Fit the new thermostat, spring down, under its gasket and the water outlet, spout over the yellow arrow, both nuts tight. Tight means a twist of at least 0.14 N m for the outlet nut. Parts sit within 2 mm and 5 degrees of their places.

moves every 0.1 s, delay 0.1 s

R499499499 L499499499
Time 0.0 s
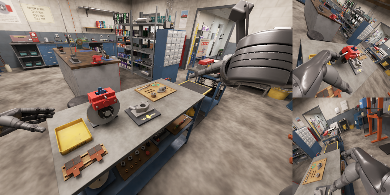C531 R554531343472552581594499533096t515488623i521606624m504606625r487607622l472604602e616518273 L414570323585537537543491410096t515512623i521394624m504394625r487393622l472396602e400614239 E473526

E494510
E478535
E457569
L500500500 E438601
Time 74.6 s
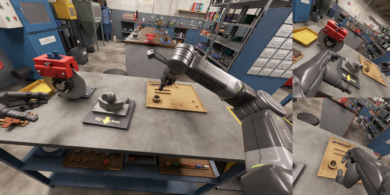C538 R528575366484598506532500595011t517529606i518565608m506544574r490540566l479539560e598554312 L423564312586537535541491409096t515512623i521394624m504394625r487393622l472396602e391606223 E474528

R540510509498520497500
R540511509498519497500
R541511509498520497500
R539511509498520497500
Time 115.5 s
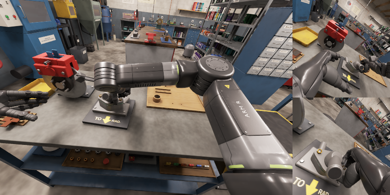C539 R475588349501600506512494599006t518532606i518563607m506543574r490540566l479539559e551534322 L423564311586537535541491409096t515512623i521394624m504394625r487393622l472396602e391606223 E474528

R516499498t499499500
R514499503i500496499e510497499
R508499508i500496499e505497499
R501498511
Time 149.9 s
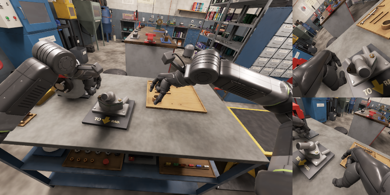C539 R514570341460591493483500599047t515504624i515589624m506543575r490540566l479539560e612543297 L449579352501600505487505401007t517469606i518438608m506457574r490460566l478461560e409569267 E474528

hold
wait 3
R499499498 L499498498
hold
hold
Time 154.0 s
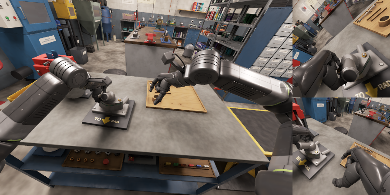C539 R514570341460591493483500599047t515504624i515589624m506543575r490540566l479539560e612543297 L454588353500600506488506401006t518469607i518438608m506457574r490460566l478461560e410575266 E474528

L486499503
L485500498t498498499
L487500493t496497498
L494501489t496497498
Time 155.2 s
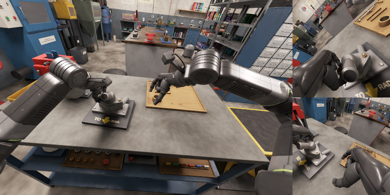C539 R514570341460591493483500599047t515504624i515589624m506543575r490540566l479539560e612543297 L453588354500600506488506401007t518469607i518438607m506457574r490460566l478461560e411574267 E474528

L486499503
L485500498t498498499
L487500493
L493500489t497497498
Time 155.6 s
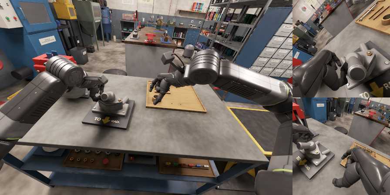C538 R514570341460591493483500599047t515504624i515589624m506543575r490540566l479539560e612543298 L449588354500600506488506401008t518470607i518438607m506457574r490460566l478461560e410574267 E474528

L501499487
L509498490t500499500
L513498495t501500501
L515499501i500502500
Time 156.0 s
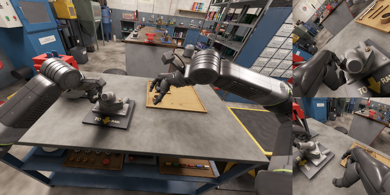C539 R514570341460591493483500599047t515504624i515589624m506543575r490540566l479539560e612543297 L450588351500600507489507401007t517468606i517435608m506457574r490460566l478461560e408576264 E474528

L512499505t500501500
L504498509i501504499
L497499510
L490499507i500500499
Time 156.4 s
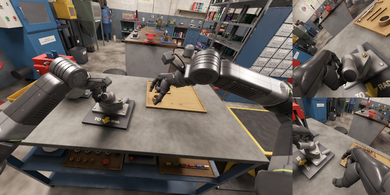C539 R514570341460591493483500599047t515504624i515589624m506543575r490540566l479539560e612543297 L454588353500600506488506401006t517469606i518438608m506457574r490460566l478461560e411575266 E474528

L486499503i500499500
L485499498t498498500
L487500493
L495500490t498497499
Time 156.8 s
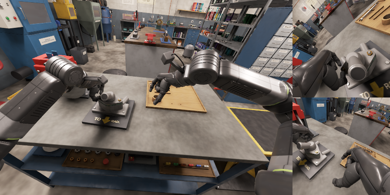C538 R514570341460591493483500599047t515504624i515589624m506543575r490540566l479539560e612543298 L449588354500600507488507401008t518470607i518437608m506457574r490460566l478461560e410575266 E474528

L502499487t500499499
L509498490
L512498494t500501500e502498502
L514499501i500503499
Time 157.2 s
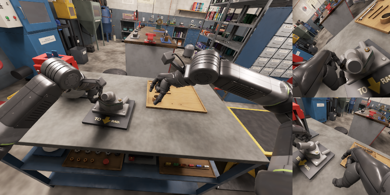C539 R514570341460591493483500599047t515504624i515589624m506543575r490540566l479539560e612543297 L450588351500600507489507401007t517468606i517434609m506457574r490460566l478461560e408576264 E474528

L511499505
L504499509i500504498
L497499510i500501499
L490499508i500500501
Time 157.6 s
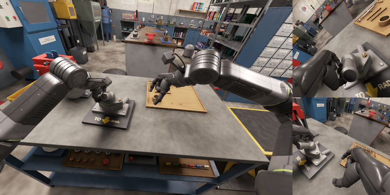C539 R514569341460591493483500599047t515504624i515589624m506543575r490540566l479539560e612543297 L454588353500600506488506401007t517469606i518438607m506457574r490460566l478461560e410575266 E474528

L486499503i500500501
L485500498
L487500493t497497499
L494500490t497497499
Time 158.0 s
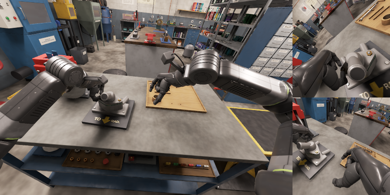C539 R514570341460591493483500599047t515504624i515589624m506543575r490540566l479539560e612543298 L449588354500600506488506401007t518469606i518438608m506457574r490460566l478461560e409575266 E474528

L502499487
L508499489t499500500
L513499494t501501500
L514499501i500502499
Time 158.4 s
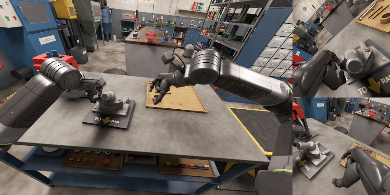C539 R514570341460591493483500599047t515504624i515589624m506543575r490540566l479539560e612543297 L450588350500600507489507401007t517468606i517435609m506457574r490460566l478461560e407576264 E474528

L513500505i501504498
L504499509i501504498
L498499510i500501499
L490499508
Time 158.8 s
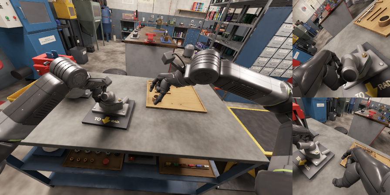C539 R514570341460591493483500599047t515504624i515589624m506543575r490540566l479539560e612543297 L453588354500600506488506401007t518469606i518438607m506457574r490460566l478461560e411574267 E474528

L486499503i500499500
L485500497t498499500i500500501
L486500494t495498500
L489500494t495497499
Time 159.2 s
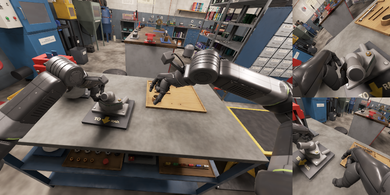C538 R514570341460591493483500599047t515504624i515589624m506543575r490540566l479539560e612543298 L450588354500600506488506401008t520470607i518437608m506457574r490460566l478461560e410574267 E474528

Lt497498499
L500499498
Lt501501500
hold
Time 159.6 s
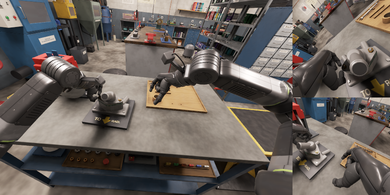C539 R514570341460591493483500599047t515504624i515589624m506543575r490540566l479539560e612543297 L449588353500600506488506401005t516468606i518438608m506457574r490460566l478461560e408575265 E474528

hold
L501499494
L504498490
L509498490
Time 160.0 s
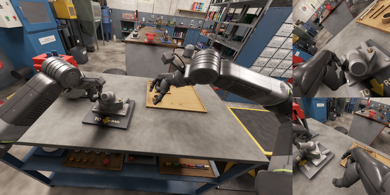C539 R514570341460591493483500599047t515504624i515589624m506543575r490540566l479539560e612543297 L449588352500600506488506401006t517469606i518438608m506457574r490460566l478461560e408575265 E474528

L513499495
L515500500
L512500505499501500500i501504498
L504499509i500504498
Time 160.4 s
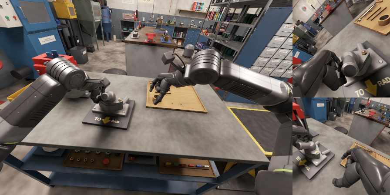C539 R514570341460591493483500599047t515504624i515589624m506543575r490540566l479539560e612543297 L453588351500600506488506401007t517469606i518436608m506457574r490460566l478461560e409576265 E474528

L497499510i500501499
L490499507
L486499503
L484500498i500500501
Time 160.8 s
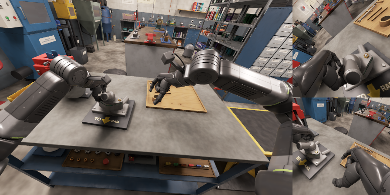C539 R514570341460591493483500599047t515504624i515589624m506543575r490540566l479539560e612543297 L453588354501600506487506401008t520470607i518438607m506457574r490460566l478461560e411574267 E474528

L486500493t496498499
L491501489t495497498
L501500488e492502494
L509498490t500499500
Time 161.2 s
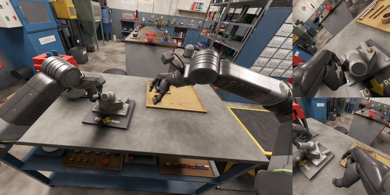C539 R514570341460591493483500599047t515504624i515589624m506543575r490540566l479539560e612543297 L449588352501600506488506401007t517468606i518436609m506457574r490460566l478461560e409575265 E474528

L514499493t501500501
L514499500t501501501i501502499
L511500505i501504497
L503500509i500504498
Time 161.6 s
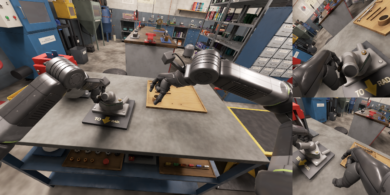C539 R514569341460591493483500599047t515504624i515589624m506543575r490540566l479539560e612543297 L454588351500600506488506401007t518469606i518437608m506457574r490460566l478461560e410575266 E474528

L497499510i500501500
L490499507i500500501
L487499503
L485500498
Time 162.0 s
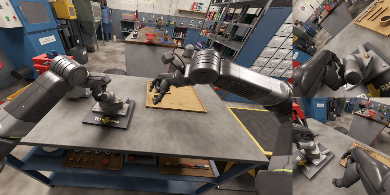C539 R514569341460591493483500599047t515504624i515589624m506543575r490540566l479539560e612543297 L453588354501600506488506401008t521470607i518438608m506457574r490460566l478461560e411574267 E474528

L485501493t495498499
L491501489t494497498
L499500487t495498499
L509499490
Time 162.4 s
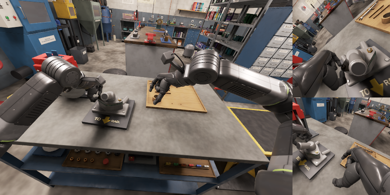C539 R514570341460591493483500599047t515504624i515589624m506543575r490540566l479539560e612543297 L449588351501600506488506401006t516468606i518438608m506457574r490460566l478461560e408575264 E474528

L514498494t501500500
L516499500
L514500505t502501501
L505500509i500504498
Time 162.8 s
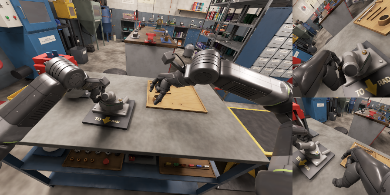C539 R514570341460591493483500599047t515504624i515589624m506543575r490540566l479539560e612543297 L453588351501600506488506401006t517468606i518436608m506457574r490460566l478461560e409575265 E474528

L497499510
L490499508i500500499
L486499503i500499500
L485500498t498498499
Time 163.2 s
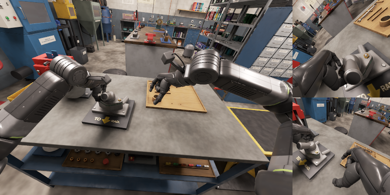C538 R514569341460591493483500599047t515504624i515589624m506543575r490540566l479539560e612543298 L452587355501600505487506401009t521471608i518437607m506457574r490460566l478461560e411574267 E474528

L486501493t496497498
L491501490t494497498
L500500488
L509498490t498499500
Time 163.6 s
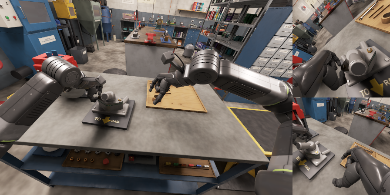C539 R514570341460591493483500599047t515504624i515589624m506543575r490540566l479539560e612543297 L449588352501600506488506401006t517468606i518437607m506457574r490460566l478461560e409575265 E474528

L513498494t501500500
L514499500i500502500
L511499505i501505499
L503499509t501501501i501505500
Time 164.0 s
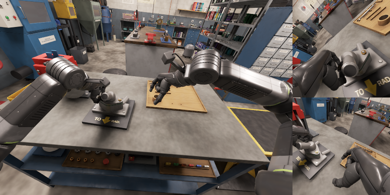C539 R514570341460591493483500599047t515504624i515589624m506543575r490540566l479539560e612543297 L453588351500600506488506401007t517468606i518436608m506457574r490460566l478461560e409576265 E474528

L497499511i500502500
L491499508i499500500
L487499503i500499500
L485501498t498498499i500499500
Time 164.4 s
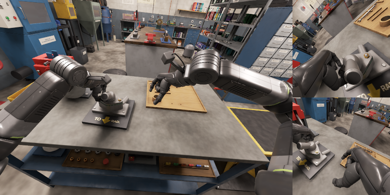C538 R514569341460591493483500599047t515504624i515589624m506543575r490540566l479539560e612543298 L453588355501600506487506401008t521471608i518438608m506457574r490460566l478461560e411574268 E474528

L486501493t495497498
L491501490
L499500488t496498499
L509499490t499500500
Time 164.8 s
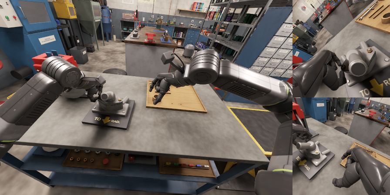C539 R514570341460591493483500599047t515504624i515589624m506543575r490540566l479539560e612543297 L449588352501600506488506401006t517468606i518437608m506457574r490460566l478461560e409575265 E474528

L513499494t501500500e502499502
L515499500e506496505
L511500505i501504499
L504499509i501504499
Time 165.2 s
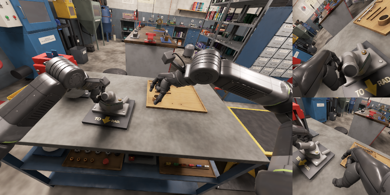C539 R514569341460591493483500599047t515504624i515589624m506543575r490540566l479539560e612543297 L454588351500600506488506401006t517468606i518437608m506457574r490460566l478461560e410575266 E474528

L497499510t501501501
L490499508i499500500
L486499503
L485500498i500499500
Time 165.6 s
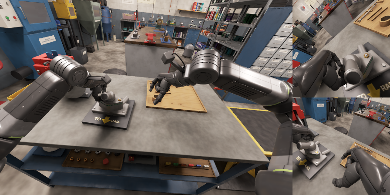C539 R514569341460591493483500599047t515504624i515589624m506543575r490540566l479539560e612543298 L453588355501600506488506401008t521471607i518438608m506457574r490460566l478461560e411574267 E474528

L486501494t495498499
L491501490t494497499
L500500487t496498499
L509499489
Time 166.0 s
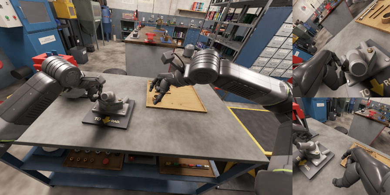C539 R514570341460591493483500599047t515504624i515589624m506543575r490540566l479539560e612543297 L449588351501600506488506401006t516468606i518437608m506457574r490460566l478461560e408575264 E474528

L514499494t500501500
L515499501t501501500
L511500505i501505499
L503499509t501500500i500504499
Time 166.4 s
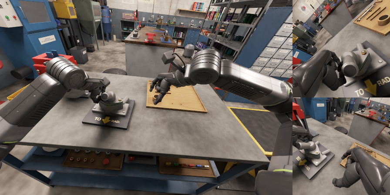C539 R514569341460591493483500599047t515504624i515589624m506543575r490540566l479539560e612543297 L454588351500600506488506401007t516469606i518437608m506457574r490460566l478461560e410575266 E474528

L497499510i500501500
L491499508t501500501
L486499504
L485501499
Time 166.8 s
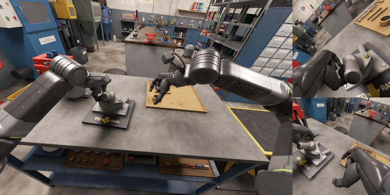C539 R514569341460591493483500599047t515504624i515589624m506543575r490540566l479539560e612543298 L453588354501600506488506401008t520471607i518438608m506457574r490460566l478461560e411574267 E474528

L486501494
L490502494t495497498
Lt496498499
L499499498t497499500
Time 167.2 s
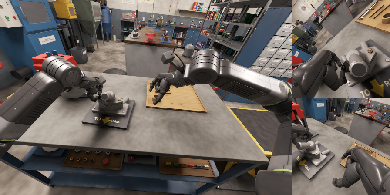C539 R514570341460591493483500599047t515504624i515589624m506543575r490540566l479539560e612543297 L449588353500600506488506401005t518468606i518438608m506457574r490460566l478461560e409575265 E474528

Lt498500500
hold
L500499496t501501500
L501499491
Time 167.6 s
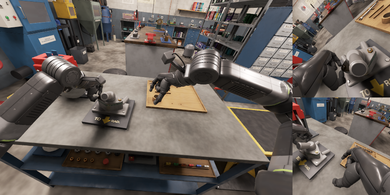C539 R514569341460591493483500599047t515504624i515589624m506543575r490540566l479539560e612543297 L449588353500600506488506401005t516468606i518437608m506457574r490460566l478461560e408575265 E474528

L505499489501500500500t502501501
L511499491i500502499
L514499498
L514500504i501504499
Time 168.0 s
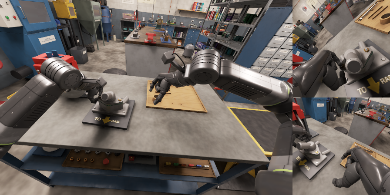C539 R514569341460591493483500599047t515504624i515589624m506543575r490540566l479539560e612543297 L451588350500600507489507401008t518469607i517433609m506457574r490460566l478461560e408576264 E474528

L509500507i501506498
L501499510i500503499
L494499510i499500500
L488499506i500499500
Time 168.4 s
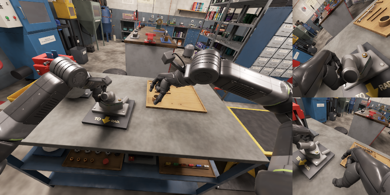C539 R514569341460591493483500599047t515504624i515589624m506543575r490540566l479539560e612543297 L453588354501600506488506401008t519470607i518438607m506457574r490460566l478461560e411574267 E474528

L485500501
L485501496t496497498
L488501491t494497498
L493501488t494497498
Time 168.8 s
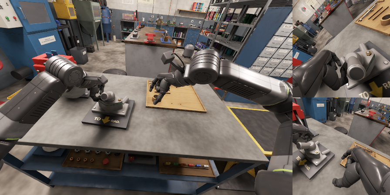C539 R514570341460591493483500599047t515504624i515589624m506543575r490540566l479539560e612543298 L449588354500600506488506401007t519469607i518438607m506457574r490460566l478461560e409575266 E474528

L505499488
L512498491t500500501
L515498497t501501501e505497504
L514499503
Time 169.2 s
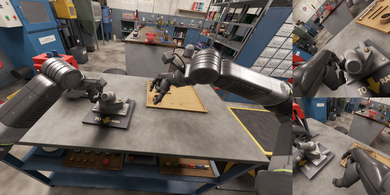C539 R514569341460591493483500599047t515504624i515589624m506543575r490540566l479539560e612543297 L451588350500600507488507401008t516468606i517433609m506457574r490460566l478461560e408576264 E474528

L508499508t501501500i501505499
L500499511
L494500510t501500500
L488499506
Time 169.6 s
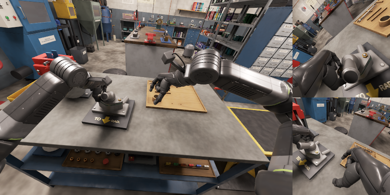C539 R514569341460591493483500599047t515504624i515589624m506543575r490540566l479539560e612543297 L454588354500600506488506401008t518470606i518438608m506457574r490460566l478461560e411574267 E474528

L485500501
L484501496t497497499
L488501491t495496498
L495501488t495497498
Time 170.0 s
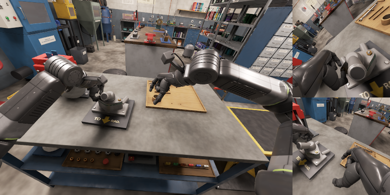C539 R514570341460591493483500599047t515504624i515589624m506543575r490540566l479539560e612543297 L449588353500600506488506401006t518468606i518438608m506457574r490460566l478461560e408575265 E474528

L505499487
L512498491t499500500i499499500
L515499497t501501501
L514499503
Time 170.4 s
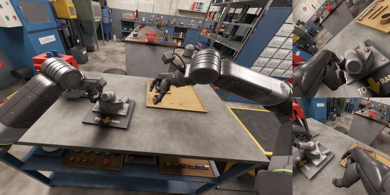C539 R514569341460591493483500599047t515504624i515589624m506543575r490540566l479539560e612543297 L452588350501600507488507401008t516468606i517433609m506457574r490460566l478461560e409576265 E474528

L508499508i501505499
L500499511
L494500510i500501500
L488499505
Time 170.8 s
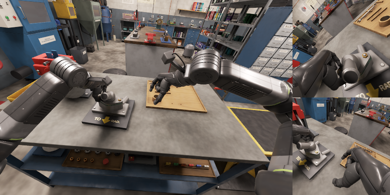C539 R514569341460591493483500599047t515504624i515589624m506543575r490540566l479539560e612543297 L454588354500600506488506401007t518470607i518438608m506457574r490460566l478461560e411575267 E474528

L485500501
L484501496
L488501491t495496498
L496501488
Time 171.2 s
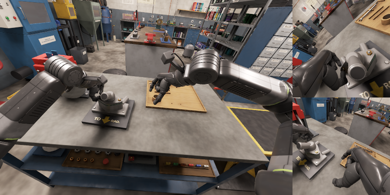C539 R514570341460591493483500599047t515504624i515589624m506543575r490540566l479539560e612543297 L449588353500600506488506401006t518468606i518437608m506457574r490460566l478461560e408575265 E474528

L505499488
L512499490
L515499496t501501501i501504499
L513499503
